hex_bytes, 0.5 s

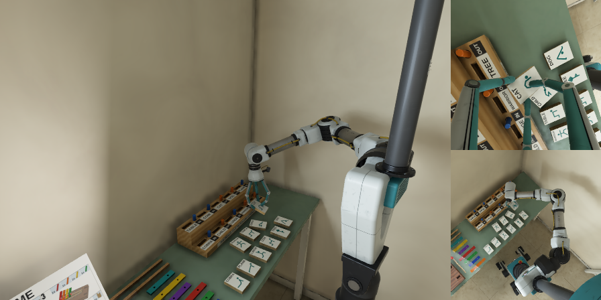R 174 770 1252, 14 99 -4, 0 -4 -100, 44, tips 0 -34 198, 12 8 195, -29 22 199. Base. Camera 847, 0 35 94, 100 0 0

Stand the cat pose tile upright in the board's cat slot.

4BD867574AC142680FD5C800800800800800800800800800800800800
